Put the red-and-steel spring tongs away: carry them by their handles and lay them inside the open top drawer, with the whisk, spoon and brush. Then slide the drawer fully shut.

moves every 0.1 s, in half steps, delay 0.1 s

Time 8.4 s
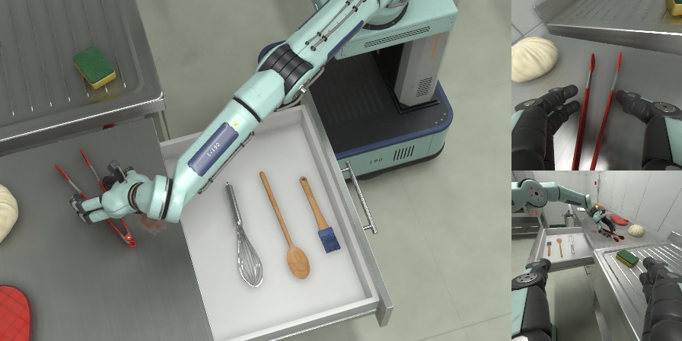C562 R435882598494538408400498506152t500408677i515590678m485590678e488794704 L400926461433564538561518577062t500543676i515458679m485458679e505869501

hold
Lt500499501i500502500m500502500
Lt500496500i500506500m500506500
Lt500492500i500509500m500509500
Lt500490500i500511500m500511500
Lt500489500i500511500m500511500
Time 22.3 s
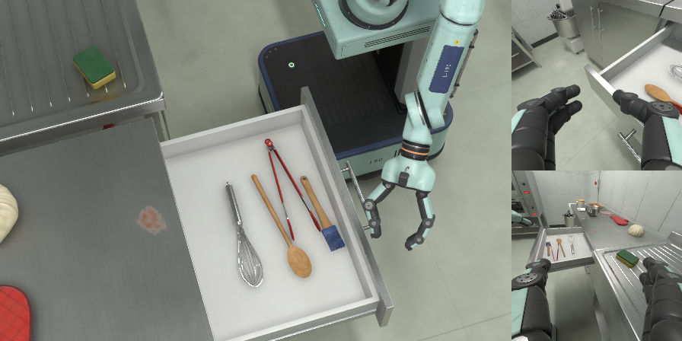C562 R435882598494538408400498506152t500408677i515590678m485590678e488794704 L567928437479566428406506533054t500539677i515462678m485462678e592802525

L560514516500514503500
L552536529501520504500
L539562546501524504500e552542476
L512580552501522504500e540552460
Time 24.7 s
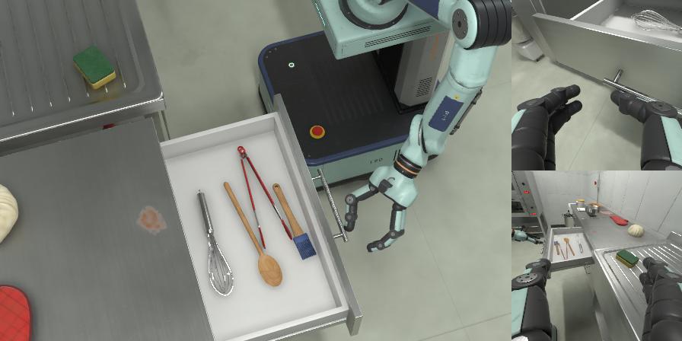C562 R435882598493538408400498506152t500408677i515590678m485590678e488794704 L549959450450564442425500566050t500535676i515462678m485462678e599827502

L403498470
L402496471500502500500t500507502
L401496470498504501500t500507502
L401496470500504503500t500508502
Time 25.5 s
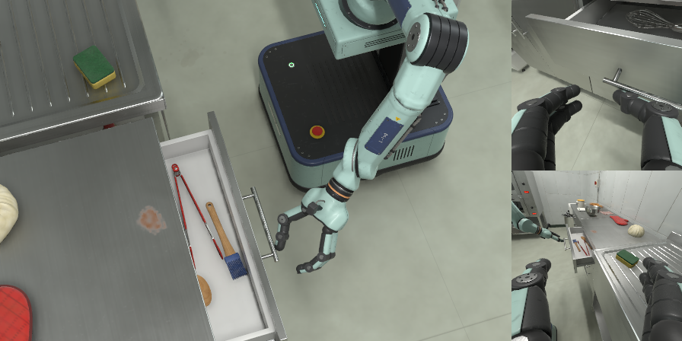C562 R435882598493538408400498506152t500408677i515590678m485590678e488794704 L508959437447565446429501570054t500539677i515462678m485462678e577832493

L401496470500504503500t500505500
L402494471500504503500
L411494474
L423494478498502501500t500504500
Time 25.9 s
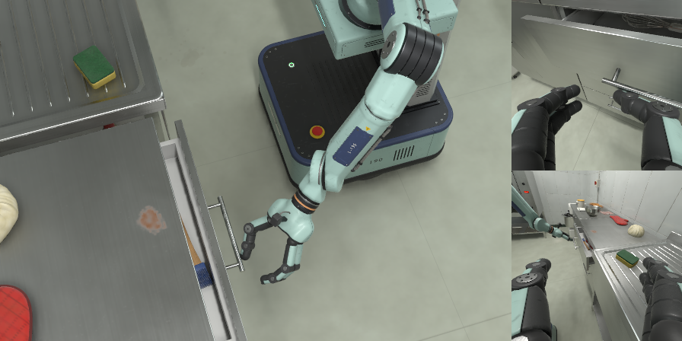C562 R435882598493538408400498506152t500408677i515590678m485590678e488794704 L486960430445565447431500573055t500540677i515462678m485462678e563837490

L440494484
L451496486t500503500
L456496487501500502500
L459496487t500502501
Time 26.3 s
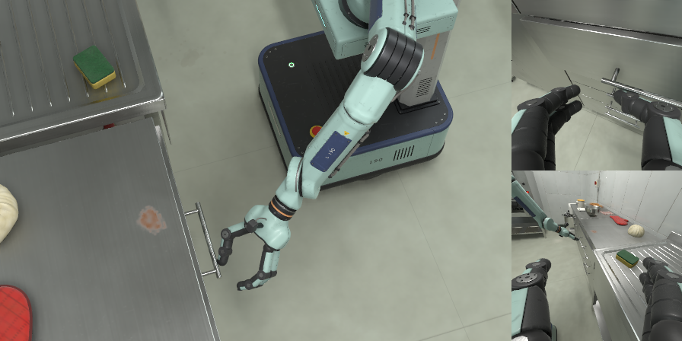C562 R435882598493538408400498506152t500408677i515590678m485590678e488794704 L477959428444565448432501573056t500541676i515462678m485462678e557839489

L462496488
L466496490
L478496493t500502500
Lt500500499
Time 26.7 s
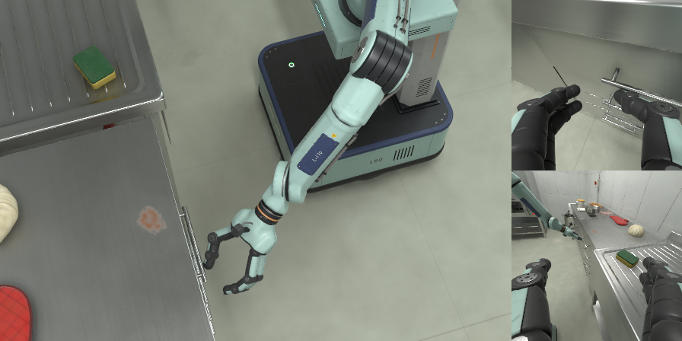C562 R435882598493538408400498506152t500408677i515590678m485590678e488794704 L469959425444565448432500574057t500542677i515462678m485462678e552841489

Lt500498500
L502500499t500497500
R500500500
hold
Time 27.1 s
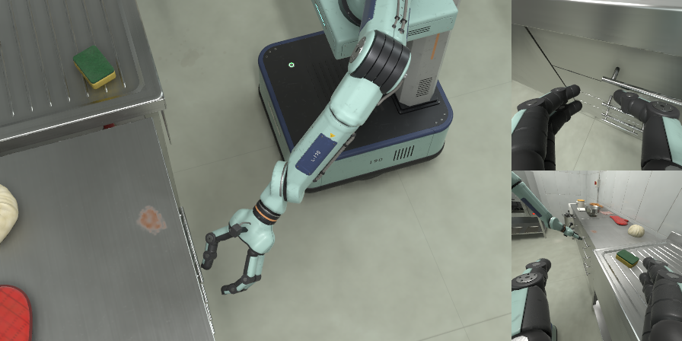C562 R435882598494538408400498506152t500408677i515590678m485590678e488794704 L469959425444564448432500573055t500540677i515462678m485462678e551841489

hold
hold
L518498505t500503500i500497500m500497500
L534498510t500506500i500493500m500494500
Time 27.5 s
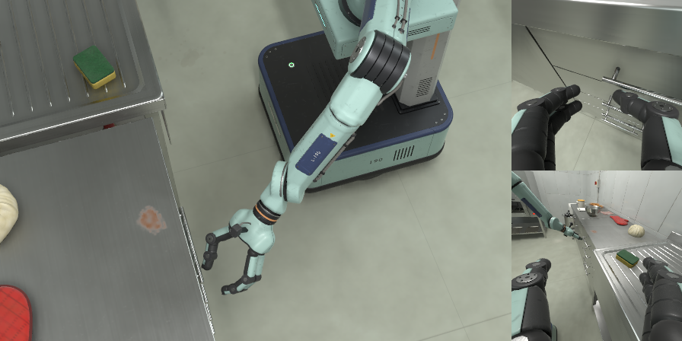C562 R435882598494538408400498506152t500408677i515590678m485590678e488794704 L469959425444564448432500573054t500539677i515462678m485462678e551841489

L550494516t500509500i500490500m500490500
L558488520t500511500i500489500m500489500e540476508
L565472523t500511500i500489500m500488500
L566456527t500511500i500489500m500489500
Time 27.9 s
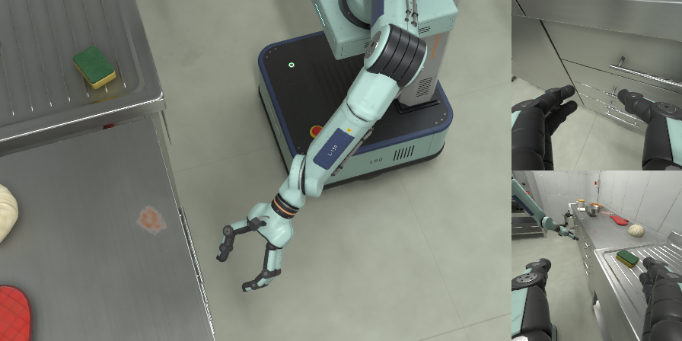C562 R435882598494538408400498506152t500408677i515590678m485590678e488794704 L481957429444564448432500573076t500550677i515451678m485452678e558838490

L564442528m500492500
L560438529
L550444526
L542452522
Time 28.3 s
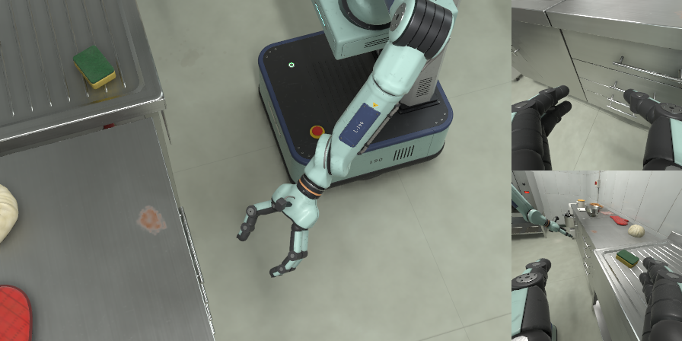C562 R435882598494538408400498506152t500408677i515590678m485590678e488794704 L494945435444564448432500573093t500559677i515443678m485442678e569825497

L533464516
L522476511
L512488504
L503496500
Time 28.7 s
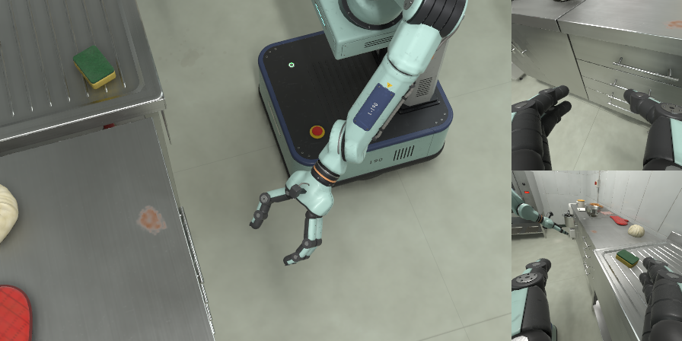C562 R435882598494538408400498506152t500408677i515590678m485590678e488794704 L501938438444564448432500573094t500559677i515443678m485442678e575817504

hold
hold
hold
hold
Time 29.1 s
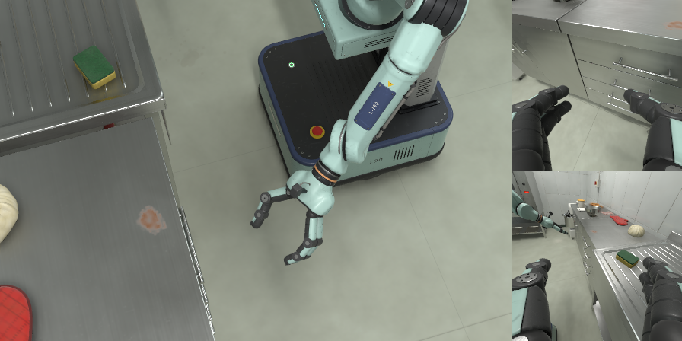C562 R435882598494538408400498506152t500408677i515590678m485590678e488794704 L501938438444564448432500573094t500559677i515443678m485442678e576817504

hold
hold
hold
hold
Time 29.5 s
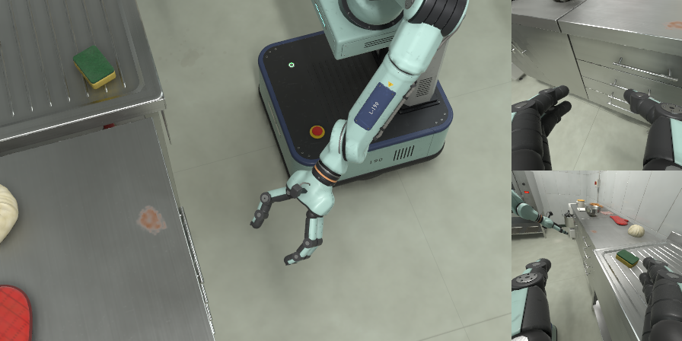C562 R435882598494538408400498506152t500408677i515590678m485590678e488794704 L501938438444564448432500573094t500559677i515443678m485442678e576817504

done
